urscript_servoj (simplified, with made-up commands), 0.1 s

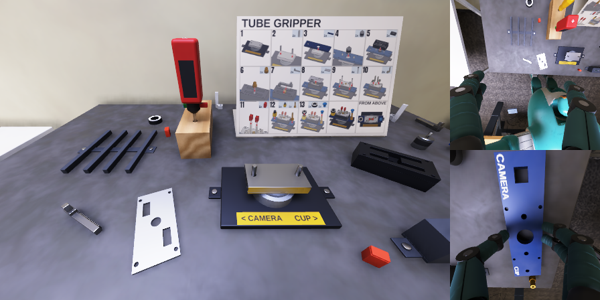R joints 52 89 -68 74 101 -67 80, 401 -597 27, 0 0 -100, 9 -100 0, 51, tips 0 -34 145, 12 34 146, -12 34 146. L joints 122 75 -69 96 -56 115 -33, 368 239 458, 0 0 -100, 0 -100 0, 126, tips 0 75 145, 12 -74 147, -12 -74 147. Torso joints 485. Base. Head 0 38. Camera 195 0 235, 79 0 -61, 0 -100 0
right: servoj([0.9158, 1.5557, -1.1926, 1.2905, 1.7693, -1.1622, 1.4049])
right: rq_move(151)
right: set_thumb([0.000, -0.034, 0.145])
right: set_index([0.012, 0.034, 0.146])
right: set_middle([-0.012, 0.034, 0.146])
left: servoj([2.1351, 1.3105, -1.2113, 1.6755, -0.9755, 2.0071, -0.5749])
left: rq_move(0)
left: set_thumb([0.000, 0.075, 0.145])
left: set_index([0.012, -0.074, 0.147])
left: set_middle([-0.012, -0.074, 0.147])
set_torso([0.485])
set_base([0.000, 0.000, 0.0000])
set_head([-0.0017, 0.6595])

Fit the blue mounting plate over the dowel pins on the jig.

right: servoj([0.9314, 1.5767, -1.1810, 1.3041, 1.7740, -1.1933, 1.4067])
right: rq_move(180)
right: set_thumb([0.000, -0.002, 0.134])
right: set_index([0.012, 0.007, 0.138])
right: set_middle([-0.012, 0.009, 0.140])
left: servoj([2.1323, 1.3102, -1.2125, 1.6752, -0.9762, 2.0058, -0.5764])
